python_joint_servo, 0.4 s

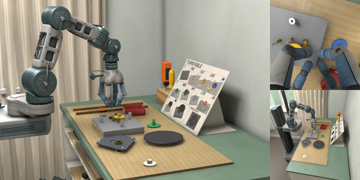R joints 69 -86 13 112 0 55 -40, 452 -48 106, 0 0 -100, 54 84 0, 24, tips 0 -22 157, 21 0 157, 0 22 157, -21 0 157. Torso joints 582. Base. Camera -41 -1891 578, 30 93 -21, 95 -32 -2
arm.servo_j([1.197, -1.505, 0.221, 1.960, -0.006, 0.960, -0.692])
arm.gripper.move(0.024)
arm.move_thumb(0.000, -0.022, 0.157)
arm.move_index(0.021, 0.000, 0.157)
arm.move_middle(0.000, 0.022, 0.157)
arm.move_ring(-0.021, 0.000, 0.157)
torso.move(0.582)
base.move(0.000, 0.000, 0.000)

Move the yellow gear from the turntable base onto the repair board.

arm.servo_j([1.240, -1.387, 0.227, 1.911, 0.002, 1.004, -0.859])
arm.gripper.move(0.025)
arm.move_index(0.022, 0.000, 0.157)
arm.move_ring(-0.022, 0.000, 0.157)
